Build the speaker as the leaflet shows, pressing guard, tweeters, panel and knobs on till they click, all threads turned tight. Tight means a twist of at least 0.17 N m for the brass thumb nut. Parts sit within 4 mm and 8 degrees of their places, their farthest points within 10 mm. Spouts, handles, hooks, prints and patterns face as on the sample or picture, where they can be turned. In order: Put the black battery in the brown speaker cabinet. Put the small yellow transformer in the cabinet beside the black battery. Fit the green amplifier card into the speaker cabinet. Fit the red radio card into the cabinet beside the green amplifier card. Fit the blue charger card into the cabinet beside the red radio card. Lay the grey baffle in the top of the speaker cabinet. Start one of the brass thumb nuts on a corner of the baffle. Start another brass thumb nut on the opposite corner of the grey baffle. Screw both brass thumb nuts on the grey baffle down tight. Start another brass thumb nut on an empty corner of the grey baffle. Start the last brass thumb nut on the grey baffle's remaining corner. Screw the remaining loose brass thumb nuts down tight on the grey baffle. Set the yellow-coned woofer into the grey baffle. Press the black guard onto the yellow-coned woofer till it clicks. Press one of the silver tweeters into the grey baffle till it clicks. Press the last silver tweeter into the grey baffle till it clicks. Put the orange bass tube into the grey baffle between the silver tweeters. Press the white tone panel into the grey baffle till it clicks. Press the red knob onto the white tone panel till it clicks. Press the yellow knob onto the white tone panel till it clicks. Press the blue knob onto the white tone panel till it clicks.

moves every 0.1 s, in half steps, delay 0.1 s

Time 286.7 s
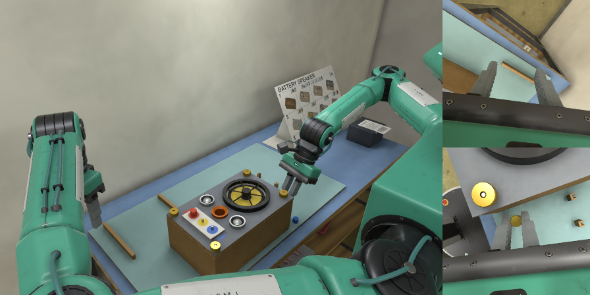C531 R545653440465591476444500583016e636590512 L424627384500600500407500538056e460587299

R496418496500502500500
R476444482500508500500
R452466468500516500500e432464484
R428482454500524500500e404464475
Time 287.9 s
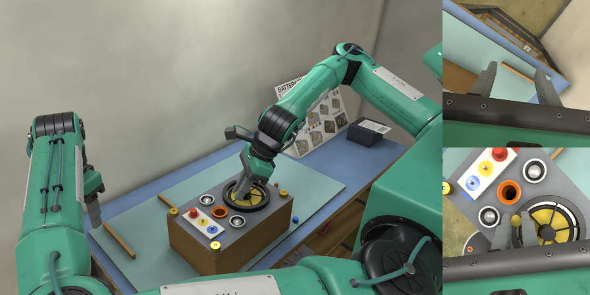C531 R503637414458591495490500600016e583571484 L424626384500600500407500538056e460587299

R418502447500528502500
R438502460500522502500
R462500474500514502500
R482498490500508502500
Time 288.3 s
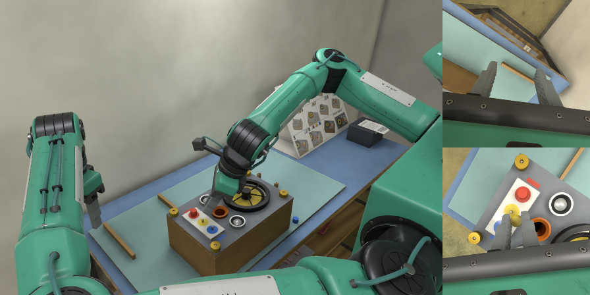C531 R488638404458591503508500600016e570572471 L423627384500600500407500538056e460587299

hold
R502498500500500500500
hold
R504500500
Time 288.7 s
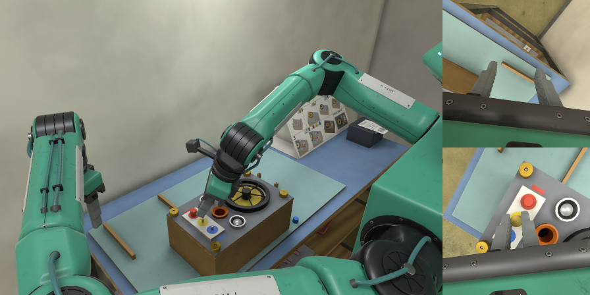C531 R486638403458591504511500599016e569572470 L424626384500600500407500538056e460587299

R504508500
R506516500
R504520500
R504518500
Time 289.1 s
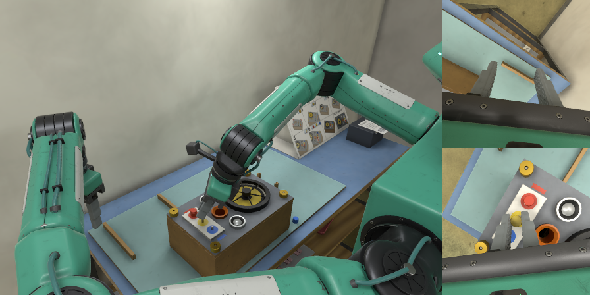C531 R486641403458591504510500599016e569573470 L424626384500600500407500538056e460587299

R502516500
R502512500
R504506500
hold
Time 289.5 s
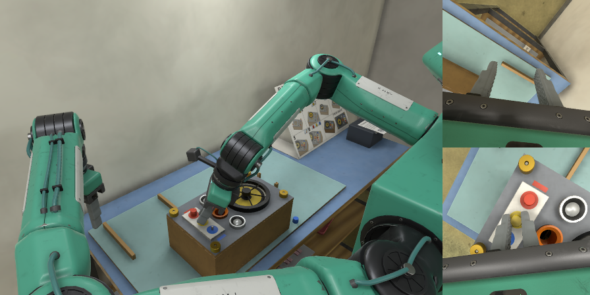C531 R486644403458591504510500599016e568575471 L424626384500600500407500538056e460587299

hold
hold
R502506500e496502496
R500514500e494506494
R500522500500500498500
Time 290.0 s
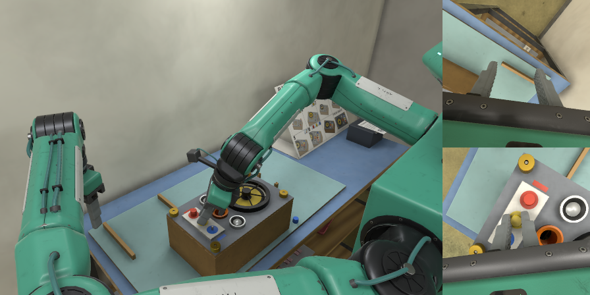C531 R486644403458590504510500599016e568574470 L424626384500600500407500538056e460587299

R498532500
R496540502
R494544502
R496534502
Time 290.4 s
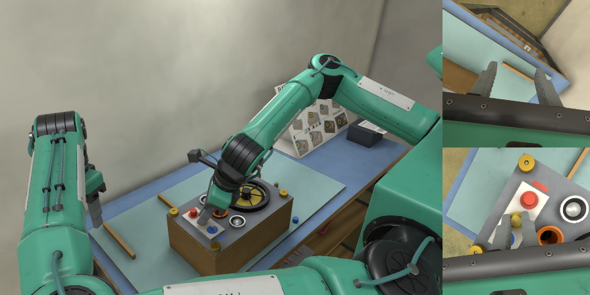C531 R486645403457590504510500599016e568575470 L424626384499600500407499538056e460587300

R500522500
R502510500
R504500500
R504496500
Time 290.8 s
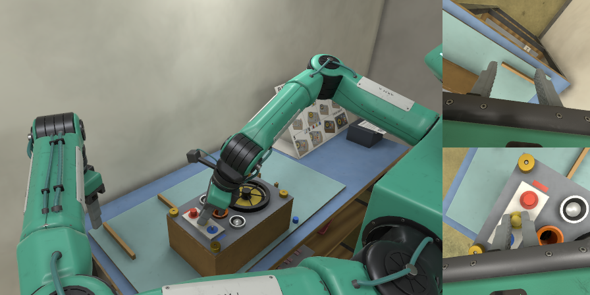C531 R486645403459591504510500599016e568575470 L423627384500600500407500538056e460587300

hold
hold
hold
hold
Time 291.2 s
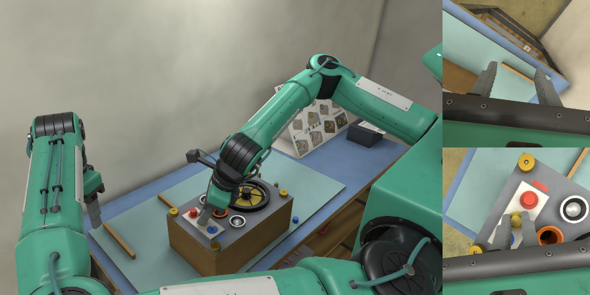C531 R486645403459591504510500599016e568575470 L424626384500600500407500538056e460587299

R504494500
hold
hold
R506494500500500500510
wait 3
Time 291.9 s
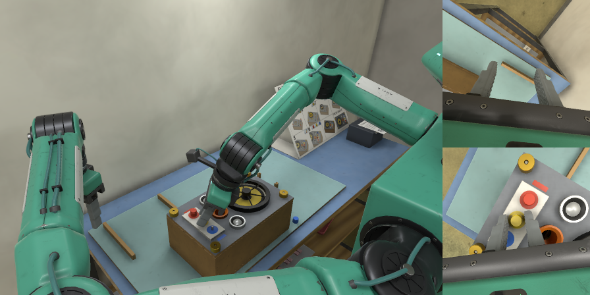C531 R486644403459591504510501599026e569574470 L424626384500600500407500538056e460587299

R502490500
R502474500
R510462504500498498500
R528462510500496494500
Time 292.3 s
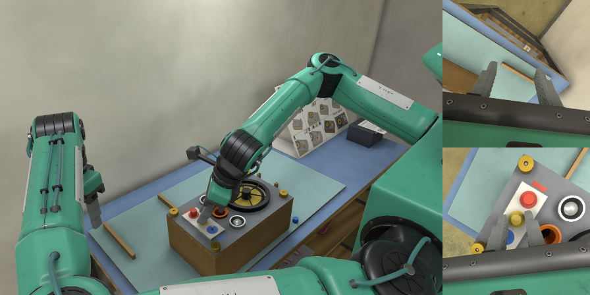C531 R486641403459591504510500599026e570572471 L424627384500600500407500538056e460587299

R552470522498494492500
R580480539498494490500
R600490551500494490510e564486560
R606496553500494490500e572488562
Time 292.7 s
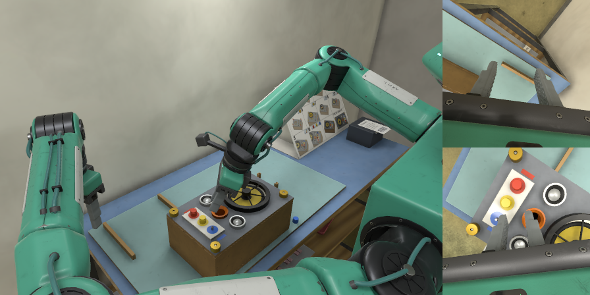C531 R499635409464593502506501600026e580569481 L424627384500600500407500538056e460587299

R606500551500494490500
R606504551500494490500
R606508553500494492500
R606510553500494492500
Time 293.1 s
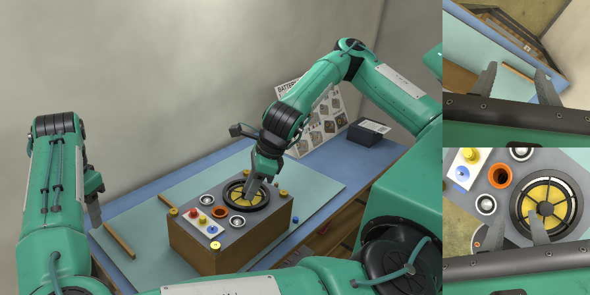C531 R521635420470595500502500600036e597569494 L424626384500600500407500538056e460587299

R606514553500494490500e588510549
R606518551500496490500e592510545
R600522549500494488500e588518539
R588528545500492488500e578524533
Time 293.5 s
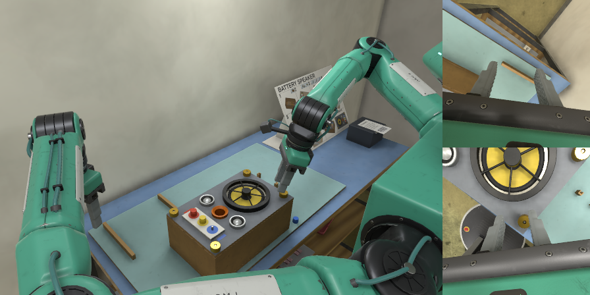C531 R543639431476597499498500600036e617571503 L424626384500600500407500538056e460587299

R566542532500494488500
R534558514500496492500
R512578504
R502594500
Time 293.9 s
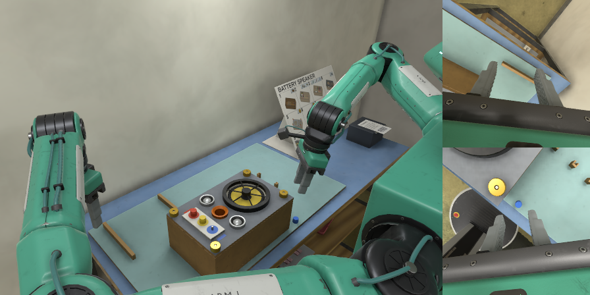C531 R554649437482598498493501600036e623579507 L424626384500600500407500538056e460587299

R504592500e476552504
R504570498
R504540500
hold
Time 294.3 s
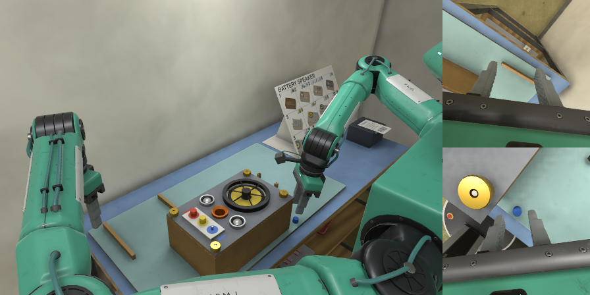C531 R554666437483599498493501600036e619588508 L424626384500600500407500538056e460587299

R502502500
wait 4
R502498500
hold
hold
R502516500
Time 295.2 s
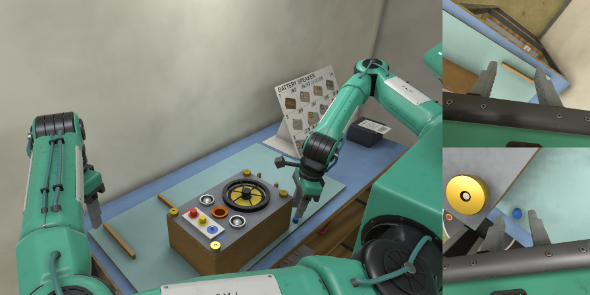C531 R554667437483598498494501600036e619588508 L424626384500600500407500538056e460587299

R502534500502498500500
R502544500
R502538500
R502524500
